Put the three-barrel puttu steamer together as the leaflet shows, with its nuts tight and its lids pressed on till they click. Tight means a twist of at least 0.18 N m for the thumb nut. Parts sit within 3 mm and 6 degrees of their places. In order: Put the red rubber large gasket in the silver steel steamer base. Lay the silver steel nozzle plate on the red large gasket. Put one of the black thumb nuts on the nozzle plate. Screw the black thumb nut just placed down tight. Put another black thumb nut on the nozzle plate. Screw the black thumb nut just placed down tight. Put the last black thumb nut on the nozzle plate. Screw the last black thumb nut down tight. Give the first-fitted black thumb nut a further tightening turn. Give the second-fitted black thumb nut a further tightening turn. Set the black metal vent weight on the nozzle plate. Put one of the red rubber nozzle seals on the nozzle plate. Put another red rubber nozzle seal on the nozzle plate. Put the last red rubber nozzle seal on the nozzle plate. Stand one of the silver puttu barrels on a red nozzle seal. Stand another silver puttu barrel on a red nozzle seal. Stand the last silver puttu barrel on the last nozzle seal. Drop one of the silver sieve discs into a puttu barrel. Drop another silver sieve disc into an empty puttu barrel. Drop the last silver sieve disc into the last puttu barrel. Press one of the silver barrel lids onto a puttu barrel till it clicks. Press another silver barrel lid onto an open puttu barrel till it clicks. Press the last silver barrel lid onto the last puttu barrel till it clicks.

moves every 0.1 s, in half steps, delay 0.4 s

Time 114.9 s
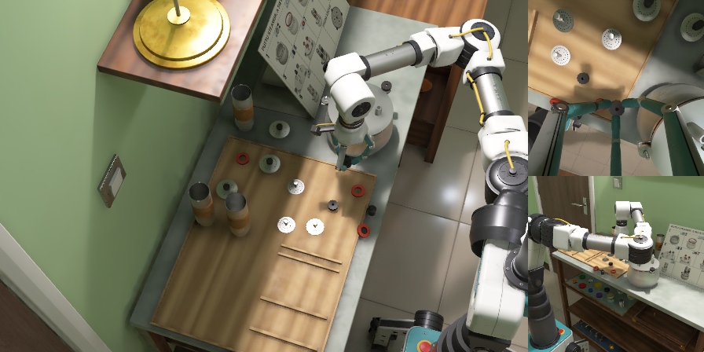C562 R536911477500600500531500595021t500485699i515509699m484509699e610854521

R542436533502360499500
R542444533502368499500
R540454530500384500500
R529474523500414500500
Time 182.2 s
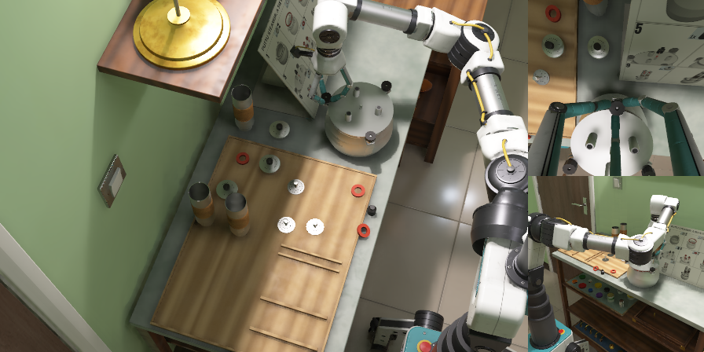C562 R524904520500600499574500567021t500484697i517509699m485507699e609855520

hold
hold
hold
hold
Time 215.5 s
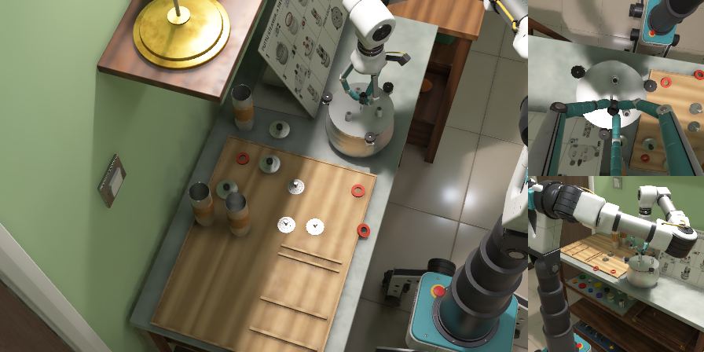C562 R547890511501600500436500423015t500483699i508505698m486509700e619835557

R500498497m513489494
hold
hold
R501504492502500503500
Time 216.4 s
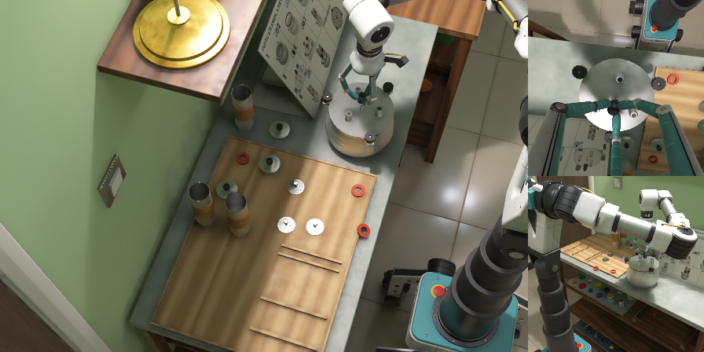C562 R546894513500600501433501425015t500483699i508505699m486509699e621836557

R502512496
R500516497
R500520497m512488494
R500520497
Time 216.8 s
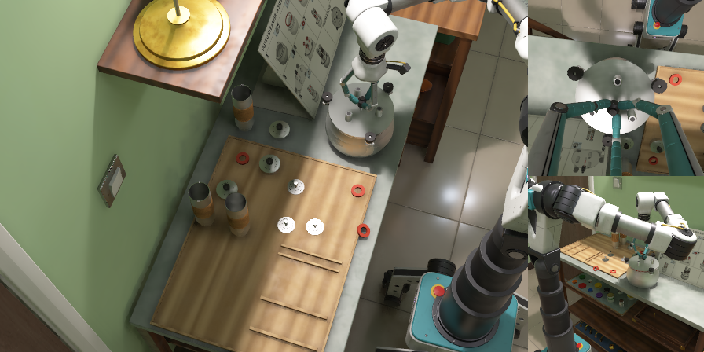C562 R547897512498600504433501425015t500483699i508505699m486509699e621837557

R502516496
R502512499
hold
R500502497
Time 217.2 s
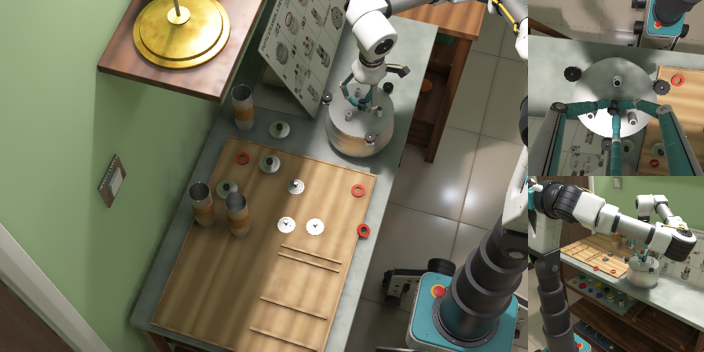C562 R547900512498600504433501425015t500483699i508505698m486508699e622838557

hold
hold
R500484497
R500470497
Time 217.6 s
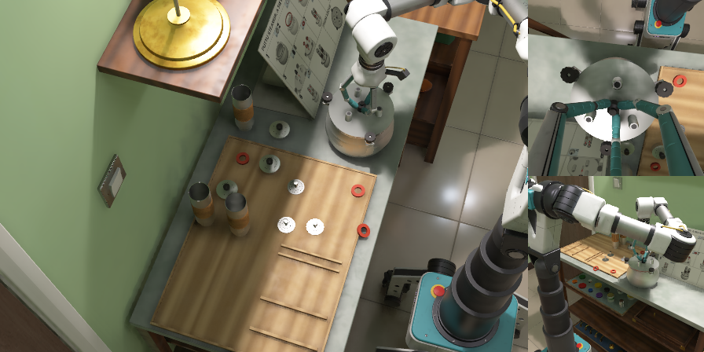C562 R547902512498600504433501425015t500483699i508505698m486508699e622838556

R500456497
R503452498
R502460496
R503470498
Rt500511496i492495497
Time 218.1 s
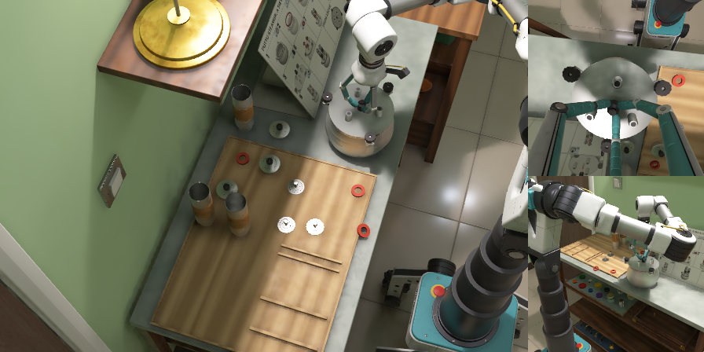C562 R547900512498600504433501425015t500483699i508505698m486508699e622838556

hold
R500496497
hold
hold
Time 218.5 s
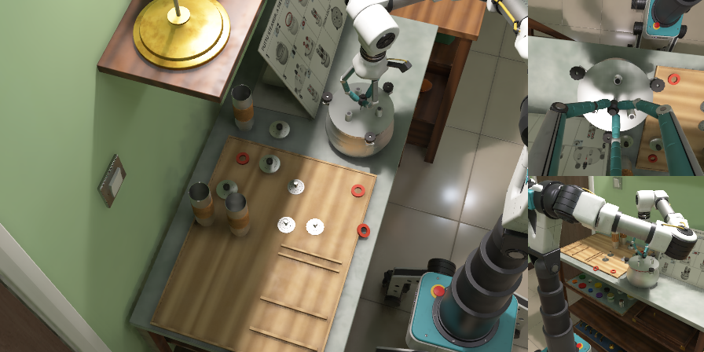C562 R547894512497600504433501425015t500483699i508505698m486508699e621836557

R500510497
R499522498499500498500
R500532497t500509497i495496498m511490495
R500532497t500507498i496497499m508491496
R502528496
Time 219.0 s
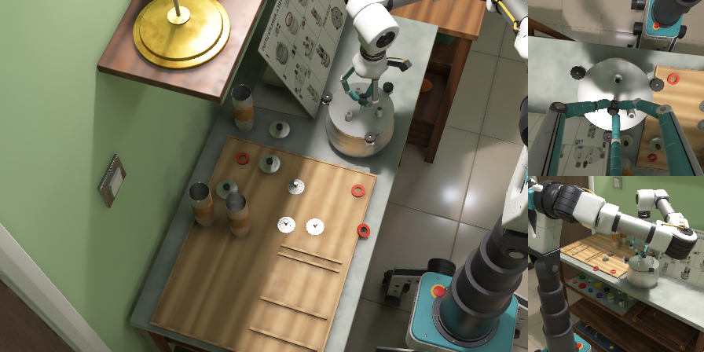C562 R547893512498600504433501425015t500483699i508505698m486508699e621836557

R500524497t500508498
R500520497
R500514497
R500508497e507494502
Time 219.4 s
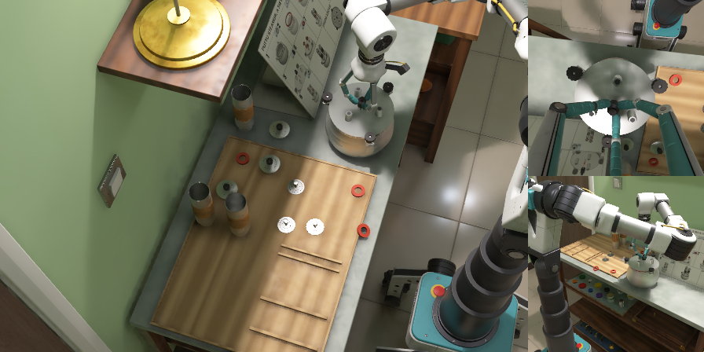C562 R546898512498600503433501425016t500483699i509505699m486508699e621838556

hold
Rt500510497i494496498m510491496
Rt500511497i493496497m511490495
Ri491495497m512489495
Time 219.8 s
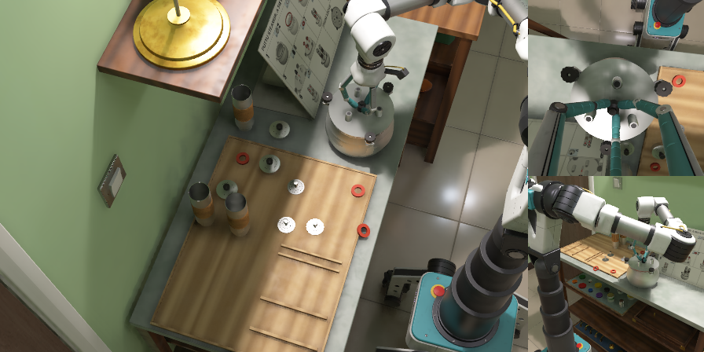C562 R547902512498600503433501425016t500482699i509505699m486508699e622839556

hold
Rt500506499i496497499m506495498
R500498497t500501500i501500500m500501500
Rt500499500i501501500m499501500
Rt500498500i502501500m498501500
Rt500498500i502501500
Rt500498500i502501500m498501500
Rt500495500i508505500m496502500
Ri508505500
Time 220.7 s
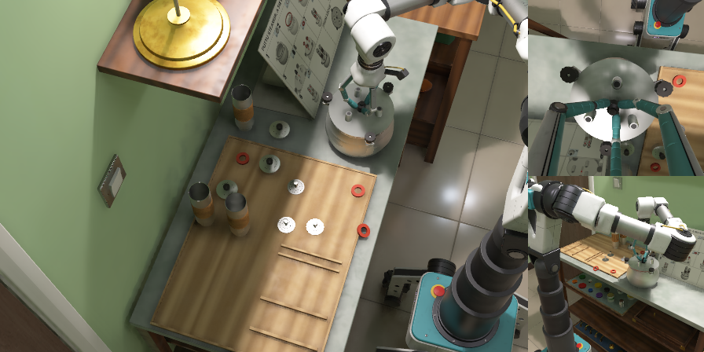C562 R546902512498600503433502426019t500481699i510505699m485509699e622838556

Rt500498500i507505500
R502496499t500501500
R502484499
R502468496
R501448484500494500500
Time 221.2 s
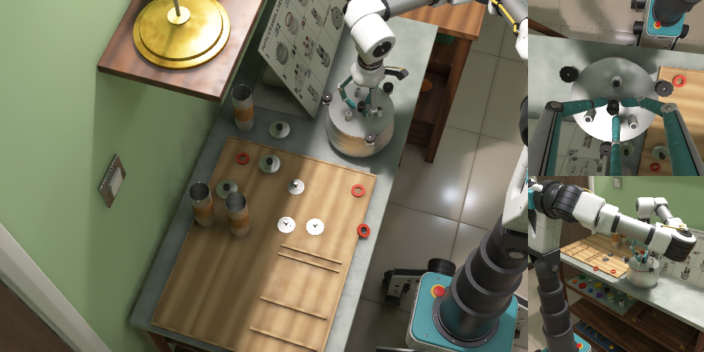C562 R546902511498600503433501425031t500475699i517509699m481511699e622838556

R499436466499486498500t500497500i503502500m496502500
R495438426500472497500t500496500i504502500m495503500
R495448386500462497500
R493468353500454497500e393512463
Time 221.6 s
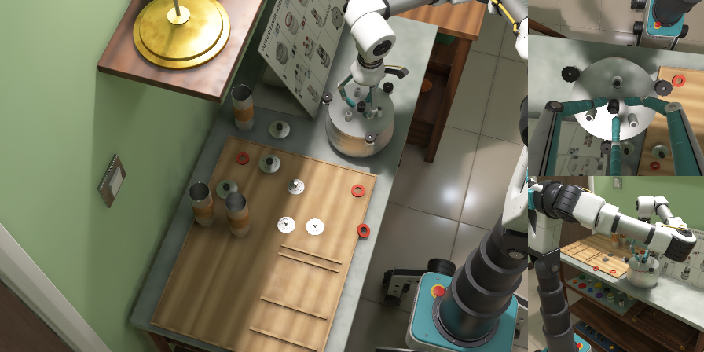C562 R546901512498600503433501425033t500476699i520512699m480511699e622837556

R492490342499450498500e386498457
R494526348499450498500e397498455
R496564364498450497500e417520452
R499604394498450497500
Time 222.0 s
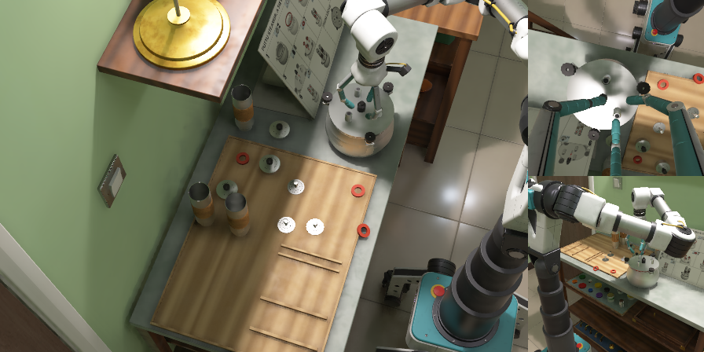C562 R546891502499600503443502418042t500473699i524514699m476514699e613838554

R498630424496450498500
R501636454497454500500
R502626476496460501500
R502598489498470501500
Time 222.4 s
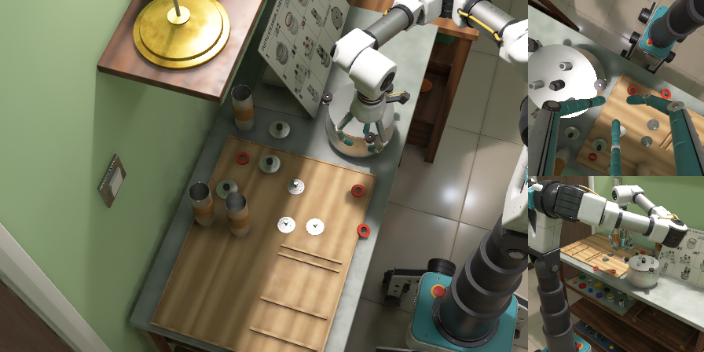C562 R544896475500600502472502404043t500472699i524514699m475514699e591841544

R502570496498478501500
R500540497498486501500
R500522497
hold
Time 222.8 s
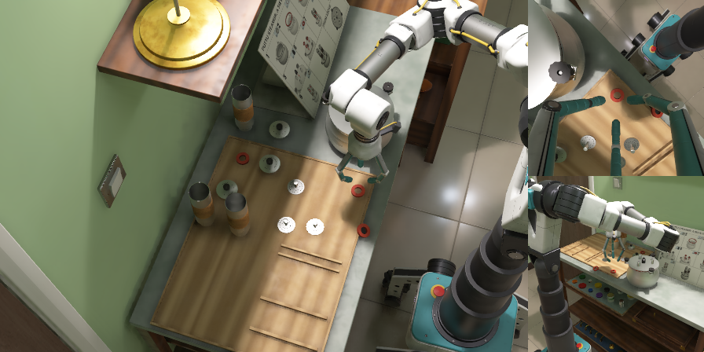C562 R544915467500600501496501400043t500472699i524514699m475514699e591849541

hold
hold
hold
R500508497
